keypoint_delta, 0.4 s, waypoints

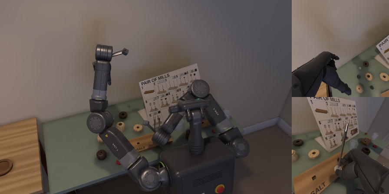R 29 1090 983, -38 88 28, 59 0 81, 4, tips 15 34 124, 16 60 126, 6 45 63, -10 43 56, -22 42 51. L -216 755 1102, 0 100 0, 36 0 -93, 72, tips 15 12 123, 16 -105 124, 6 -44 74, -10 -40 66, -21 -39 60. Base. Camera 1164, -1 63 78, 100 2 0

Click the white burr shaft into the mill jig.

R446503518490498467473498466t501514496i503484494m500500500r500500500l500500500 L500500500500500501500500501t500500500i500500500m500500500r500500500l500501500 B500500500
